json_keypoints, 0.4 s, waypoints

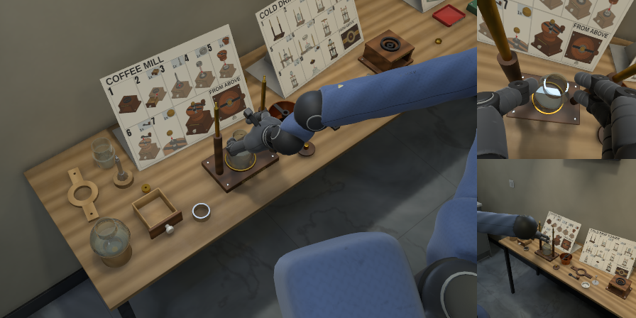R 759 -418 953, 72 -8 -69, 5 -98 17, 53, tips 0 -39 176, 15 36 177, -15 38 178. Base. Camera 51 143 2059, 47 -36 -81, -61 -79 0
{"arm": {"points": [672.3, -408.4, 1035.5, 756.9, -382.2, 946.5, 760.8, -454.5, 959.4], "thumb": [0.0, -38.9, 176.1], "index": [15.2, 35.8, 177.5], "middle": [-15.2, 38.3, 177.9]}, "base": [0.0, 0.0, 0.000]}

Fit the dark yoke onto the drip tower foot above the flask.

{"arm": {"points": [646.5, -448.6, 1068.8, 737.7, -425.7, 985.4, 718.7, -497.2, 978.2], "thumb": [0.0, -38.7, 176.1], "index": [15.2, 37.5, 178.2], "middle": [-15.2, 37.2, 178.3]}}
